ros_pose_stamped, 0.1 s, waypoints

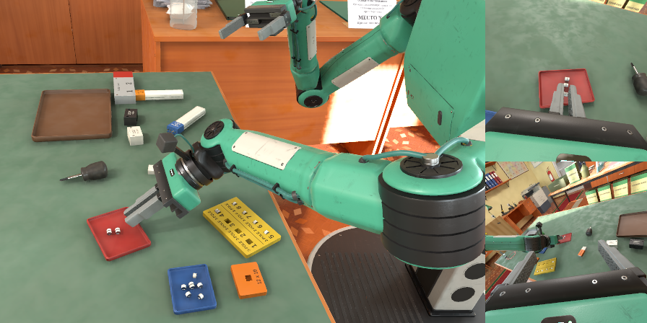R 547 -104 264, 66 70 -28, 64 -72 -28, 110. L 741 246 40, 76 20 -62, 26 -97 0, 9. Camera 633 820 568, -10 -82 -57, -99 6 10
right_pose: {position: {x: 0.5473, y: -0.1038, z: 0.2641}, orientation: {x: -0.772, y: -0.205, z: -0.512, w: 0.316}}
right_gripper: {position: 0.1100}
left_pose: {position: {x: 0.7406, y: 0.2465, z: 0.0403}, orientation: {x: -0.893, y: -0.116, z: -0.431, w: 0.057}}
left_gripper: {position: 0.0090}

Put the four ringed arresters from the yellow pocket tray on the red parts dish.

right_pose: {position: {x: 0.5468, y: -0.1033, z: 0.2642}, orientation: {x: -0.771, y: -0.206, z: -0.513, w: 0.316}}
left_pose: {position: {x: 0.7467, y: 0.2482, z: 0.0223}, orientation: {x: -0.893, y: -0.119, z: -0.429, w: 0.057}}
left_gripper: {position: 0.0063}
